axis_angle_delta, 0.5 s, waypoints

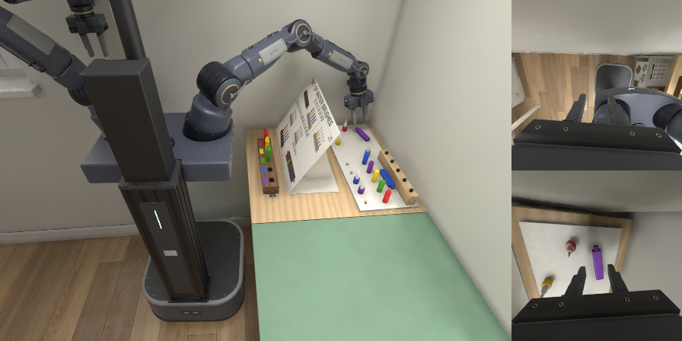R 304 -774 84, -11 -21 -97, 25 -95 18, 40. L 236 234 423, 0 0 -100, 0 -100 0, 40. Base. Camera -828 -323 806, 74 1 -67, -1 -100 -2

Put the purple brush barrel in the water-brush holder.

right position: -0.6 -1.2 -4.8; rotation: -0.75 0.64 0.18 3.3
left position: 0.0 0.0 0.0
base: 0.0 0.0 0.0
